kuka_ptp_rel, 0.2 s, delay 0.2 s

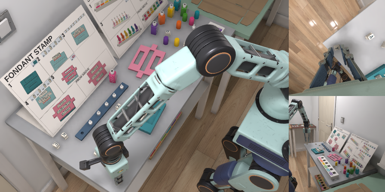R joints -47 50 9 86 -11 44 -8, 370 452 63, 0 0 -100, 93 -37 1, 26. Torso joints 411. Base. Camera 75 722 1156, 30 -45 -84, -83 -55 0

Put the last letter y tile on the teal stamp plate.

PTP_REL {A1 -0.22, A2 1.68, A3 -0.22, A4 -0.52, A5 -0.22, A6 -1.18, A7 0.19}
